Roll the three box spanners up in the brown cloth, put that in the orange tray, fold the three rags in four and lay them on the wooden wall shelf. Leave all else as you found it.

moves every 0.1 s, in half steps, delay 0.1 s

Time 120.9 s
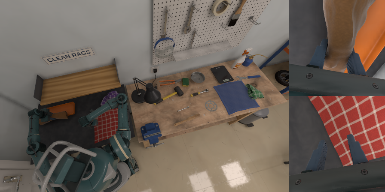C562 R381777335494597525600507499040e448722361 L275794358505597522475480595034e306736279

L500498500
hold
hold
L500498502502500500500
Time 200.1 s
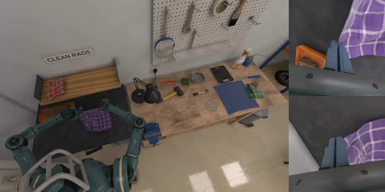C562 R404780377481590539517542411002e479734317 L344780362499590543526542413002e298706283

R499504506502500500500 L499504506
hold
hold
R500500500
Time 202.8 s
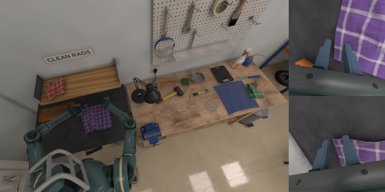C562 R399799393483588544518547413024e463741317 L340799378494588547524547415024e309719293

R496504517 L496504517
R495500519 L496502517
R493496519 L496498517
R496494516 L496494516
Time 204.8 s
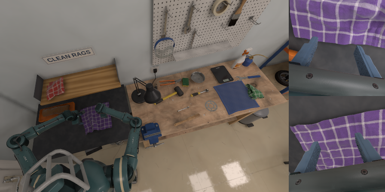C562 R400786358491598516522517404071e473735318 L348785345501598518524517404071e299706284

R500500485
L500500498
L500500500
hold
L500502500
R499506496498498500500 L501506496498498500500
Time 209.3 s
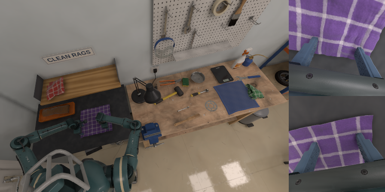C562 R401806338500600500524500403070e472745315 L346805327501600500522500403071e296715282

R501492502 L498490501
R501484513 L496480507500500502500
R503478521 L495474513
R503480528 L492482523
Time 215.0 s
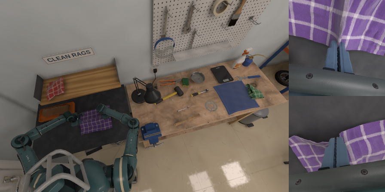C562 R403797358498600509524509403002e469739317 L340796343498600508523508403003e299713285

R496452517514500503500 L496452516516500504500e493468488
R495454519516500504500 L495454519516500504500
R497454522516500504500 L494454523516500504500
R496454524516500504500 L494454525516500504500
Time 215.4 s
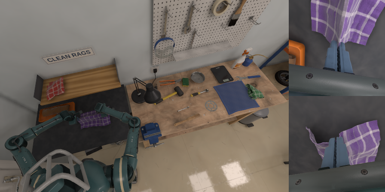C562 R402786362495598520524520405002e471734318 L339786347495598519524520405003e297707282

R494454525516500504500 L494454525516500504500
R493458527516500504500 L491458527516500504500
R493462527516500504500 L491464527516500504500
R495474521514500503500 L495474521513500505500
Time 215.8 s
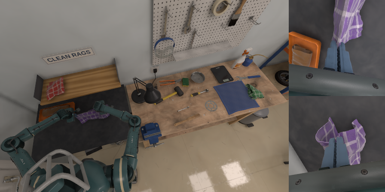C562 R400777368493595531523532408002e472729319 L338776352493595530523531408003e296703280

R496484516510500502500 L497482514509500504500
R498492508 L498492508
hold
hold
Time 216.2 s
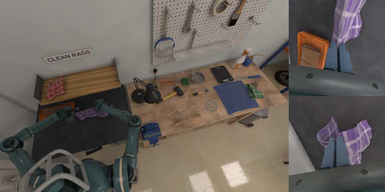C562 R400773371491593536522537410002e472728319 L337773355491593536522537410003e296701280

hold
hold
hold
hold
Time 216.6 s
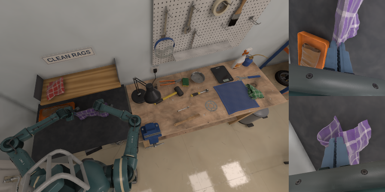C562 R400773371491593536522537410002e472728319 L337773355491593535522537410003e296702280

hold
hold
hold
hold
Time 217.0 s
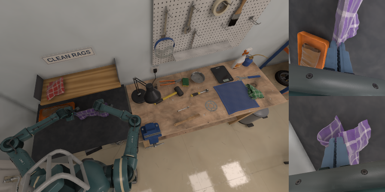C562 R400773371491593536522537410002e472728319 L337773355491593535522537410003e296702280

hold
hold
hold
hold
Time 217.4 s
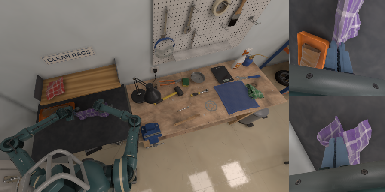C562 R400773371491593536522537410002e472728319 L337773355491593535522537410003e296702280

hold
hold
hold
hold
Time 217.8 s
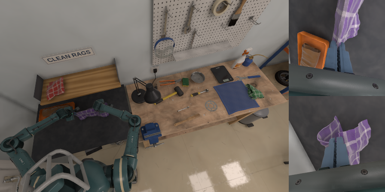C562 R400773371491593536522537410002e472728319 L337773355491593535522537410003e296702280

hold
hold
R500506498504502499500 L500504498504500501500e500494498
R501512496510502502500 L500512498510500502500
R504520493516500504500 L502518492516502504500
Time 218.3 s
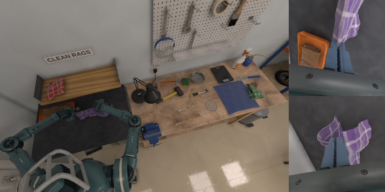C562 R400774370492592537522538410002e472728319 L337774355491593536522538410003e296701280

R505524487519500505500 L503522486520502503500
R505524479517500504500 L505524479520500503500
R507520471516500504500 L507520471517500504500
R508516467514500503500 L509516465514500503500
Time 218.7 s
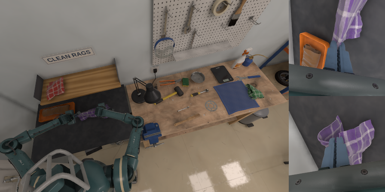C562 R400779367489587549520550416002e478732318 L338778352489587548521550416003e293703277

R509514463510500502500 L511514464510500502500
R510514461506500501500 L509514463508500502500
R510516461506500501500 L509514463506500501500e495506495
R509516463 L510516461504500501500e495502495
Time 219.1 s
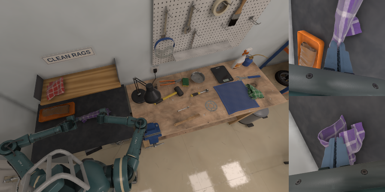C562 R402782360487582555520557420002e483735316 L340781344487582556519557420003e290706275

R509516463504500501500 L510516461504500501500e493512494
R509516463 L510518461e491526494
R509520463502500500500 L509520463502500500500e486534490
R509522463 L509522465502500500500
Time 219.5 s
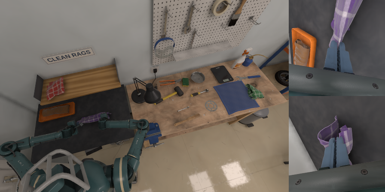C562 R405786350486580558519560422002e487738314 L342786335486580558519559422003e288710273

R509524465 L508524467
R510526468 L508526467
R510528468 L508528467
R508530469 L508530467
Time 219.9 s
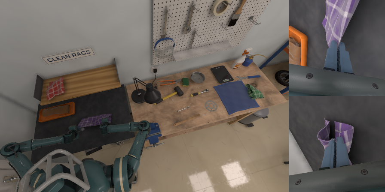C562 R406791344486580558519560422002e489741313 L344790328486580558519560422003e287714273

R505530470 L508530469
R507532471e501512494 L507532471e500532500
R507532471e504520491 L507532471e497540495
R507530471e505524489 L507530471e499536496
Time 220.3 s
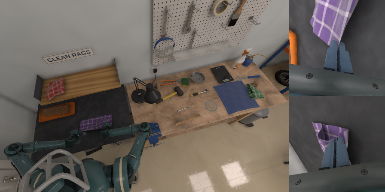C562 R408798336486580558519560422002e490746310 L346798321486580558519560422003e287722273

R507528473 L507526473
R505520481 L505520481
R503512486 L503514488
L501506494
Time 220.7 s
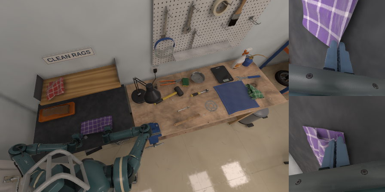C562 R409803331486580558519560422002e490749309 L347803316486580558519560422003e288726273

R500502498
L500500500
hold
R500500502500500500514 L500500500502500500514
R499496506 L499496506
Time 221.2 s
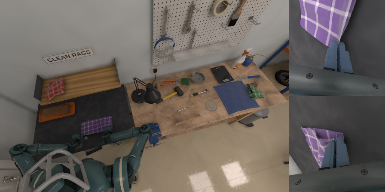C562 R410804330486580558519560422002e490749309 L347803315486580558519560422003e288726273

R498492510 L498492510
hold
hold
R501500494 L501500494
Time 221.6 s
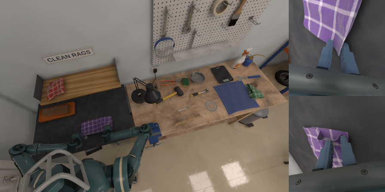C562 R409803332486580558519560422016e490748309 L347802316486580559519561423017e288726272

R503498488 L503498486
R506498477 L506498477
R507498471 L507496471
R506498475 L506498475
